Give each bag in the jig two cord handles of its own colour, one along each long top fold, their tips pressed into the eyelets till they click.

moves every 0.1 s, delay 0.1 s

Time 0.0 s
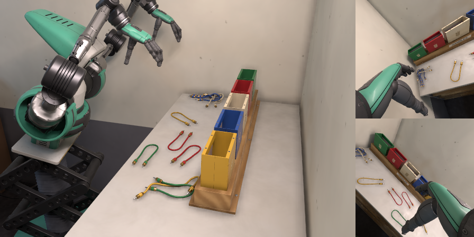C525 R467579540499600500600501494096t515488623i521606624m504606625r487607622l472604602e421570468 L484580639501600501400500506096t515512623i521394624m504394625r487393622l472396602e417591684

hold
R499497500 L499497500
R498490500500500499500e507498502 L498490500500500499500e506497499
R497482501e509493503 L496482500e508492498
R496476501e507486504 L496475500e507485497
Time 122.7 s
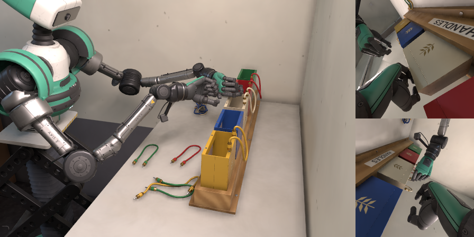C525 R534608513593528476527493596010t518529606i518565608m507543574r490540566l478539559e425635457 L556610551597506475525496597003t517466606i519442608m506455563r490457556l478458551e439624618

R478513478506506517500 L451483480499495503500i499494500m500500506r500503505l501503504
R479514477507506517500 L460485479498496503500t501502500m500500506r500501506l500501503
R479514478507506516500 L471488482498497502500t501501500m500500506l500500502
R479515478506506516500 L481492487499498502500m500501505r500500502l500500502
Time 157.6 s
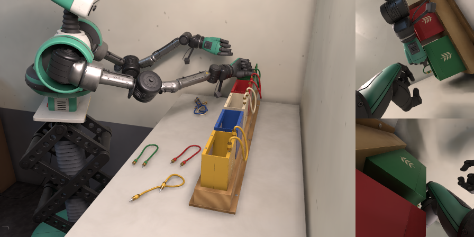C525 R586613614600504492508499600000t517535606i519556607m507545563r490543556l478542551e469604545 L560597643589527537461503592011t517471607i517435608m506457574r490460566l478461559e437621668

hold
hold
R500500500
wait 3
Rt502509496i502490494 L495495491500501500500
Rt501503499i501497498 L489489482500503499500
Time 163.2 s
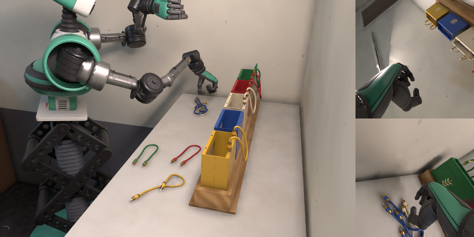C525 R530648642494600497591507540010t518529607i518565608m506543574r490541566l479539560e469610559 L507544579599511513487500599011t517471607i517435608m506457574r490460566l478461559e442581665

B498503521
hold
hold
hold
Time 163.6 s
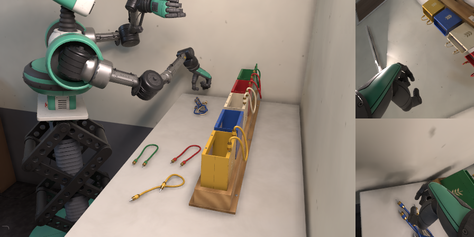C525 R527648647494600497590507544010t518529607i517565608m506543574r490541566l479539560e469610563 L507545584598511517483500599011t517471607i517435608m506457574r490460566l478461559e438581668

hold
hold
R496507503500505499500e499500501
R494516505501510498500e499500502
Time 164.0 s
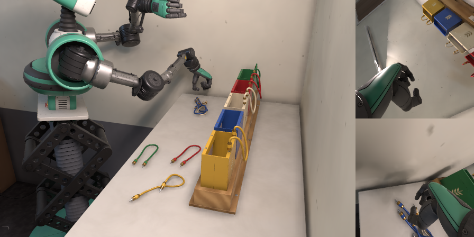C525 R527649648494600497591507541010t518529607i517565608m506543574r490541566l479539560e469610563 L507544584598511517483500599011t517471607i517435608m506457574r490460566l478461559e438581668

R493523507501513497500e498499504
R494525507501513497500e498497505
R495523505501508498500e500497504
R498518502e501497501
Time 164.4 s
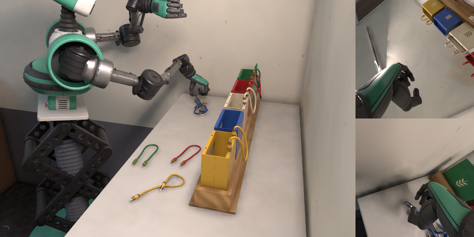C525 R524659651497600499596503526010t518529607i517565608m506543574r490541566l479539560e469609565 L507544584598511517483500599011t517471607i517435608m506457574r490460566l478461559e438581668

R500513500e501498500
R500508499e501498500
R500507499e501500499
Rt499498502e500501499
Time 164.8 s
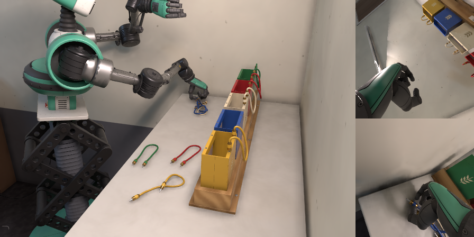C525 R524661651498600500597502526009t518531605i517565608m506543574r490541566l479539560e469608565 L506544584598511517483500599011t517471607i517435608m506457574r490460566l478461559e438581668

hold
R501505498t499497503
Rt499499503i500498500
R500504498t499503502i500495500
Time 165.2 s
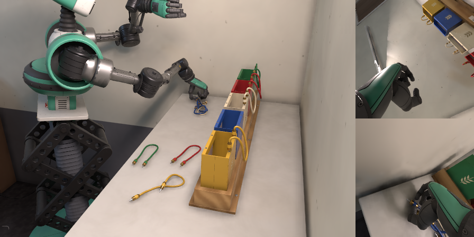C525 R524661651497600500597503526009t518530605i518565608m506543574r490541566l479539560e469608566 L506544584598511517483500599011t517471607i517435608m506457574r490460566l478461559e438581668

R501503498
R501502498i501495500
Rt500501501i501494499
Ri501494500
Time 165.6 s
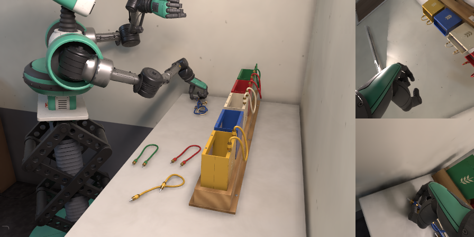C525 R524661651497600499597503526002t518534605i518559608m506543574r490541566l479539560e469608565 L507544584598511517483500599011t517471607i517435608m506457574r490460566l478461559e438581668

Rt499501501i500495500
R500501499t499499500i500499499
Rt500502499i501497497m500501498r500500498l500500498
Rt500504498i501495496m500500497r500500497
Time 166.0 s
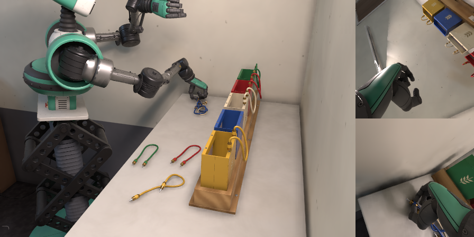C525 R524661651497600499597503526001t518534605i519557608m506543573r490541566l479539559e469608565 L507544584598511517483500599011t517471607i517435608m506457574r490460566l478461559e438581668

R500501499l501500497
Rt500506498i501494497m500500497r500500497
Rt500505498m500500497r500500497l501500498
Rm500500497l500500498
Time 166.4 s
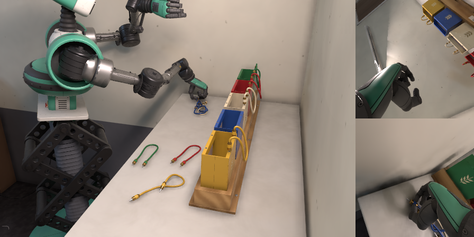C525 R524661651497600499597503526000t518535605i519557608m506544569r490540562l479539556e469608565 L507544584598511517483500599011t517471607i517435608m506457574r490460566l478461559e438581668

Rm500500497r500500497l500500498
R500500500t500506498i501493497m500500497l500500498
R500497500t501510495i502489494m500500497r500501497l500501498
R500494499t501513493i502487492l500501498
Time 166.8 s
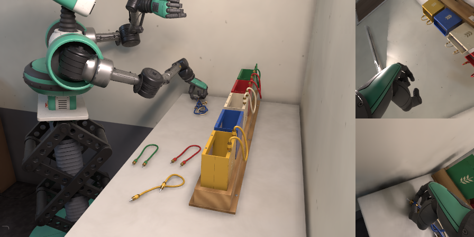C525 R524661651497600499597503526000t518535606i519556608m506543565r490540559l479540553e469608565 L507544584598511517483500599011t517471607i517435608m506457574r490460566l478461559e438581668

R500489499t501510495i502490494m500501498r500501498l500501498
R500485499t500506497i499494497r500501498
R499479496i498495497m500501498l500501499
R498474493r499501499l500501499
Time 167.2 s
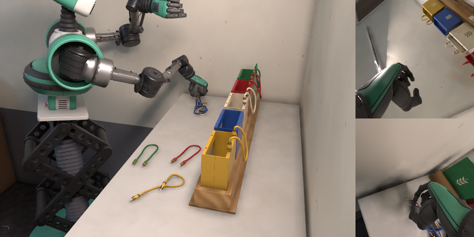C525 R524655650497600499597503526001t518535606i518556608m506544563r490542557l478541551e471606563 L507544584598511517483500599011t517471607i517435608m506457574r490460566l478461559e438581668

R497472489r499501499
R497473487
R496475484t501507497i501493496
R496477481r500501500
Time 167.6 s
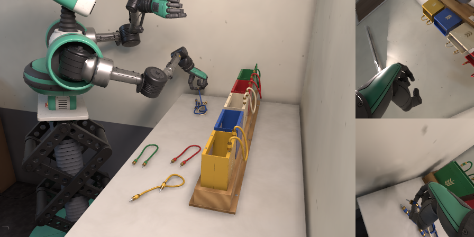C525 R523644645498600500596502526001t518535606i518556608m506545562r490542556l478542551e474605557 L507544584598511517483500599011t517471607i517435608m506457574r490460566l478461559e438581668

R496481481e508495481
R497486484t501508495i502492495
R497490489t501508496
R498493492t501506497i501495497
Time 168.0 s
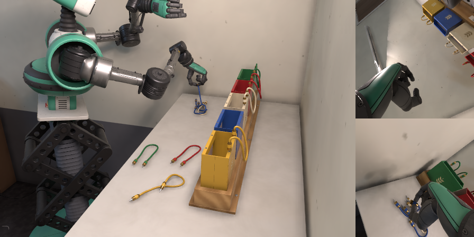C525 R522638638498600499597502526000t518535606i519556608m506545562r490543556l478542551e477603550 L507544584598511517483500599011t517471607i517435608m506457574r490460566l478461559e438581668

hold
hold
hold
hold
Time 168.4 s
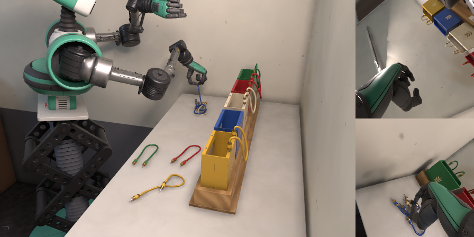C525 R521637637497600499596503526001t518535606i518557608m506545562r490543556l478542551e477603549 L507544584598511517483500599011t517471607i517435608m506457574r490460566l478461559e438581668

hold
B500499500
B498495497
B494488492
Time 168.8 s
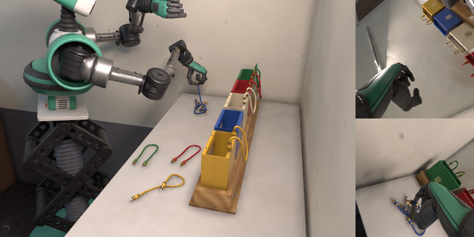C525 R522637637497600499597503526001t518535606i518557608m506545562r490543556l478542551e477603549 L507544583598511517483500599011t517471607i517435608m506457574r490460566l478461559e439581667

B489479487
B484471482
R499498495 B481465478
B478460475
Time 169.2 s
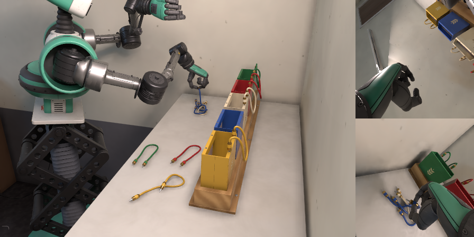C525 R522637617497600499598503521001t518535606i518557608m506545562r490543556l478542551e473603531 L505544565599511512488500599011t517471607i517435608m506457574r490460566l478461559e441581652

B476457473
B475455471
B475454470
B476455471
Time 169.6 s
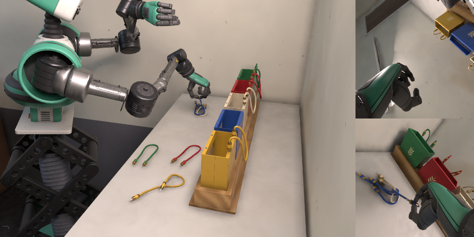C525 R521637584497600500599503513001t518535606i518557608m506545562r490543556l478542551e465603503 L499544533599511504496500600011t517471607i517435608m506457574r490460566l478461559e443581626

B478458474
B480463476
B483468480
B487475484
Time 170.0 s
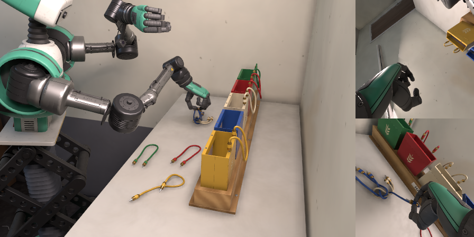C525 R518637555497600500600503506001t518535606i518557608m506545562r490543556l478542551e457603479 L493544506599511497503500600011t517471607i517435608m506457574r490460566l478461559e443581603

B491483490
B496492495
hold
hold
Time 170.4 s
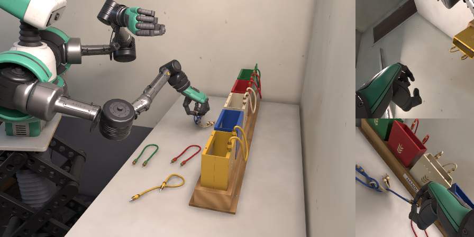C525 R517636548497600500600503504001t518535606i518557608m506545562r490543556l478542551e454603472 L491544499599511495505500600011t517471607i517435608m506457574r490460566l478461559e443581597

hold
hold
hold
hold
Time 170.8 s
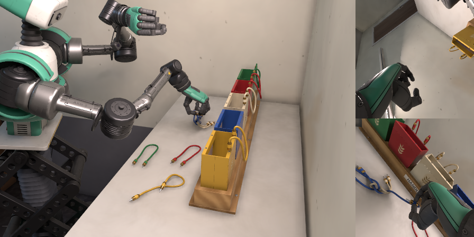C525 R517637548497600500600503504001t518535606i518557608m506545562r490543556l478542551e454603473 L491544499599511495505500600011t517471607i517435608m506457574r490460566l478461559e443581597

hold
hold
hold
hold
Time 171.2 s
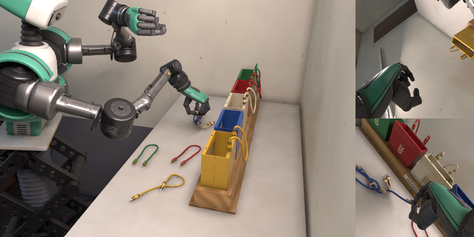C525 R517637548497600500600503504001t518535606i518557608m506545562r490543556l478542551e454603473 L491544500599511495505500600011t517471607i517435608m506457574r490460566l478461559e443581597

hold
hold
hold
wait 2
R499493503 L501499511
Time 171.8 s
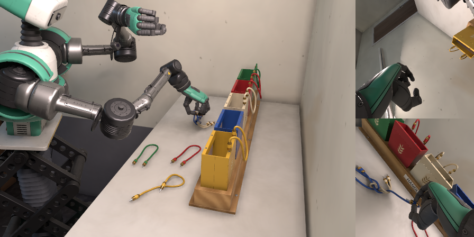C525 R517637548497600500600503504001t518535606i518557608m506545562r490543556l478542551e454603473 L491544500599511495505500600011t517471607i517435608m506457574r490460566l478461559e443581597

R498486507500499499500 L504499524500501500500
R496481511497494496500 L507498539500502500500
R495480513495490493500 L508498548500502500500
R495479512494487490500 L508499551500502500500
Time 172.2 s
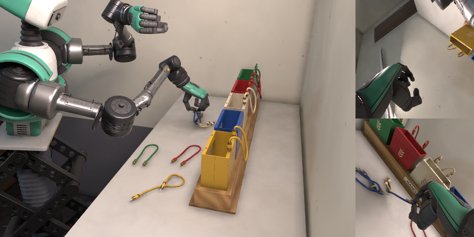C525 R516631551501600497600499509001t518535606i518557608m506545562r490543556l478542551e455600474 L493544511599511493507500600011t517471607i517435608m506457574r490460566l478461559e439584609

R496481509494486489500 L508500551500502500500
R496483506494485489500 L509501551500502500500
R496483506494485490500t500505498i501495498 L510502551500502500500
R496483507493485490500 L510503551500502500500
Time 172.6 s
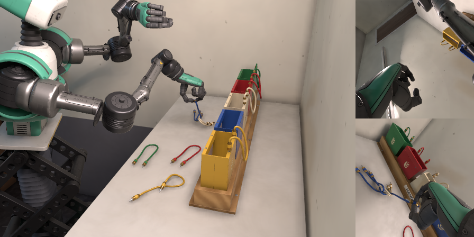C525 R515623555518598491594485530001t518535606i518557608m506545562r490543556l478542551e456598472 L496544533599511490510500599011t517471607i517435608m506457574r490460566l478461559e429588626

R497483507493485489500 L509504551500502500500
R497483506494486489500 L509506551500502500500
R496483505494486490500e502490490 L509508550500502500500
R496483504494485490500 L509511550500502500500
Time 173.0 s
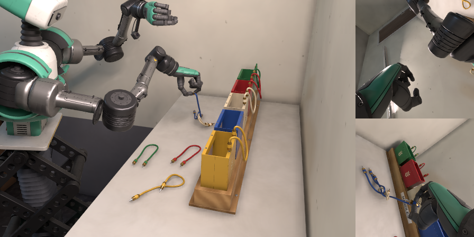C525 R515616557535593487583475551001t518535606i519557609m506545562r490543556l478542551e457594469 L500547554599510486514500599011t517471607i517435608m506457575r490460566l478461559e416592638

R497483504494485489500 L509513549500502501500
R497483504494485489500 L509516548500502500500
R497482504493485490500 L509520547500502500500
R497483502493486490500 L508525544501502500500
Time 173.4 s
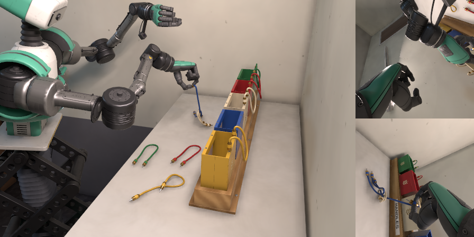C525 R514608559552584489565469570001t518535606i519557609m506545562r490543556l478542551e457591465 L503553575598510483517501599011t517471607i517435608m506457574r490460566l478461559e405597644

R497483502494486489500 L507530540501502500500
R498483501494485489500 L506537534500502500500
R498483502494485490500 L505541527500502500500
R498482501494485490500 L503538517
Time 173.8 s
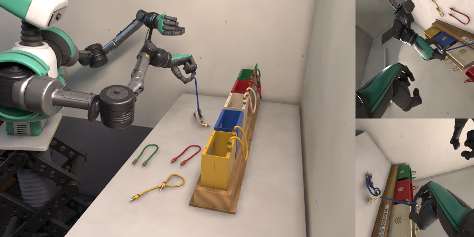C525 R513601560567574494543468584001t518535606i519557609m506545562r490543556l478542551e457588460 L506567591597510480520501598011t517471607i517435608m506457574r490460566l478461559e397604646

R498483501494486490500e498488486 L502531509500501500500
R498483500494485489500t501506497i501495497 L501522504
R499483499493485489500t501505497 L500515501
R499483499493485490500t501506497
